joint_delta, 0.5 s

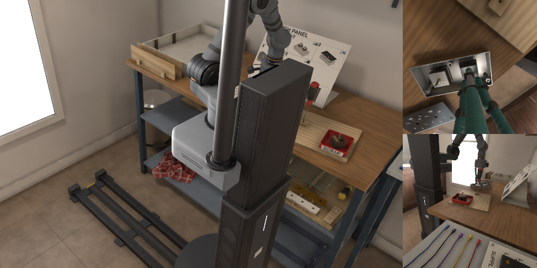R joints 17 84 32 115 -7 38 -19, 157 -382 924, 3 -1 -100, -100 8 -3, 23. Torso joints 790. Base. Camera -543 791 1745, 54 -59 -60, -72 -70 5

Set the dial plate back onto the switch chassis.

R493393449428445667597564 B500500500
